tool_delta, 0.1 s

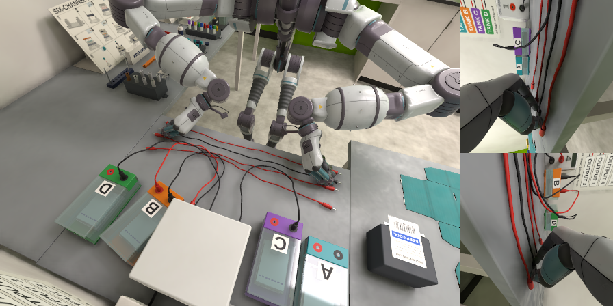R -218 616 599, -79 57 23, -32 -6 -95, 5, tips 20 40 153, 23 77 155, 9 55 93. L 371 615 390, 75 57 -33, 36 7 93, 4, tips 21 -40 153, 24 -75 154, 9 -54 93. Base. Camera 632, 3 78 62, 100 -4 0

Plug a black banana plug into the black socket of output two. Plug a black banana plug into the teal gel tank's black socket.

R501501501500500500501t502499500i500499500m500500499 L500499501499500501501t500501500i500499500m500499499 B500500500
